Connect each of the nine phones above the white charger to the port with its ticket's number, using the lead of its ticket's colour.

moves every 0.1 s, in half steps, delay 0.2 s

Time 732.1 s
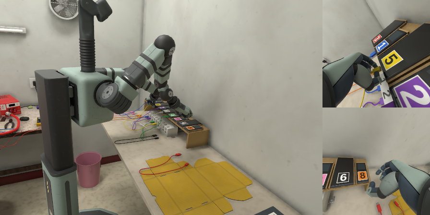C520 R544614528511587549597500477014t514521591i514559592m506536562r492533555e506516476 L496639632510598519557510418000t511468588i516452592m506462553r492463547e458567560

Lt504493497i502511493
L501498498498504499500t503493497
L503498499496506498500i500510494
Lt502494498
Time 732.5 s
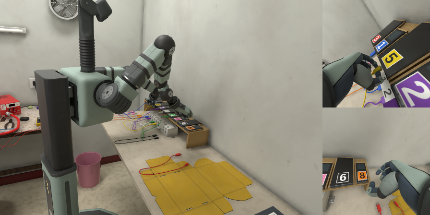C520 R544614528511587549597500477014t514521591i514559592m506536562r492533555e506516476 L496639631511598518554509416001t514470589i519452593m506462553r492464546e457564561

hold
Li501509495
Li502508495
hold
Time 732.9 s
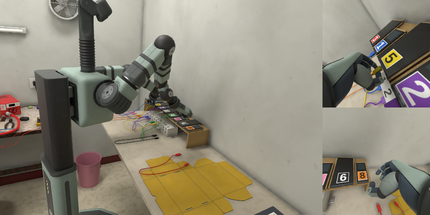C520 R544614528511587549597500477014t514521591i514559592m506536562r492533555e506516476 L496639631512598516552508415001t513471590i515452592m506462553r492464546e457562562

hold
hold
L499498497t502494498
hold
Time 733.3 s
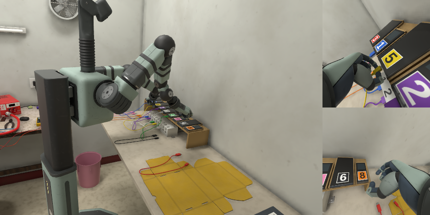C520 R544614528511587549597500477014t514521591i514559592m506536562r492533555e506516476 L496639631512598516552508415002t513471590i516452592m506462553r492464546e457562562

L498498499t501495498i500506496
Lt501498499i500502499
Lt500501500i501500500
Li500499500
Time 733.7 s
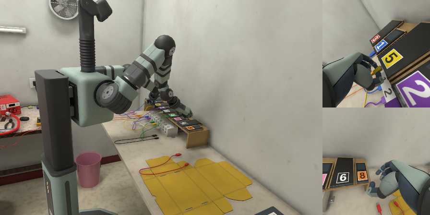C520 R544614528511587549597500477014t514521591i514559592m506536562r492533555e506516476 L496639631512598516552508415002t513472590i516452592m506462553r492464546e456562562

Lt500501500i500499500
Lt500501500
Lt500503500i500497500
Lt500504500i500496499
Lt500503500
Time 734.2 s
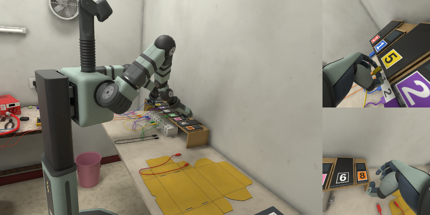C520 R544614528511587549597500477014t514521591i514559592m506536562r492533555e506516476 L496639631512598516552508415005t513473590i516450593m506462553r492464546e456562562

Lt501501500i500497499m500501504r500501504
Lt501499500i499499500m500502506r500503505
Lm500501507r500502506
L494500499501500498500t501499500m500500505r500501505
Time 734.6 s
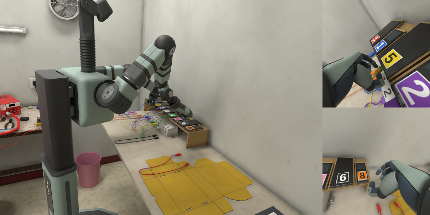C520 R544614528511587549597500477014t514521591i514559592m506536562r492533555e506516476 L496639631512598516552508415010t513476590i516446592m506462553r492464547e456562562

L487500498504504488500m500500504r500500504
L483500494506506479500
L481500493506508474500
L481502493506508474500r500500501
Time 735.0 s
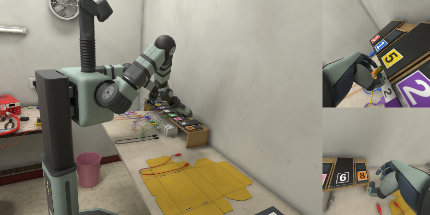C520 R544615528511587549597501477014t514521591i514559592m506536562r492533555e506516476 L496639631516597517551507414008t514475590i515445592m506464561r492466554e455559563

L483502494506508474500
L485502495505508476500
L489500495504504484500
hold
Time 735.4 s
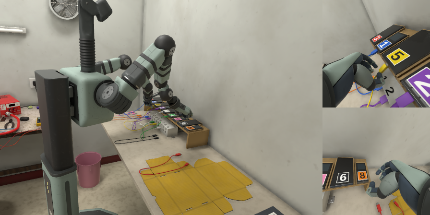C520 R544614528511587549597500477014t514521591i514559592m506536562r492533555e506516476 L493640630535591521547502412008t514475590i515445592m506464562r492466555e449548569

hold
hold
L501504498t500497501i500504500
L502508496t500496501i500505500
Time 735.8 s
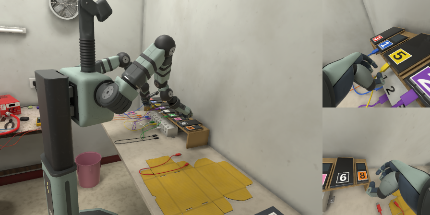C520 R544614528511587549597500477014t514521591i514559592m506536562r492533555e506516476 L492640630542588521545500411008t514475590i515445592m506464562r492466555e447546571

L503508495t500496500i500506500
L503504495i501504500
L500502496
Lt500498500
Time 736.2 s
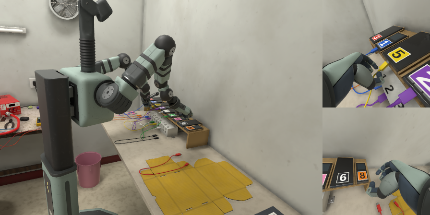C520 R544614528511587549597500477014t514521591i514559592m506536562r492533555e506516476 L493641629542588521545500411002t514472591i515450592m506464562r492466556e448548571

Lt500502500i500501499
Lt501497498i501506497m500500499r500500499
Lt501492495i502510494m500500498r500500497
Lt501488494i502513493m500500497
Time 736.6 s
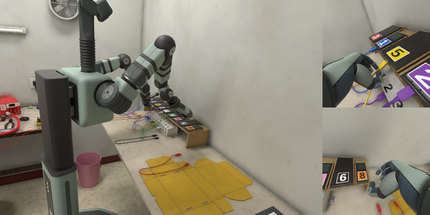C520 R544614528511587549597500477014t514521591i514559592m506536562r492533555e506516476 L493642629542588521545500411000t515470591i516452592m506464562r492466556e448548571

Lt500493497i500508496
Li499506497m500500497r500500498
Lt500495498i499505498r500500498
Lt500496499i498504499m500500497r500500498
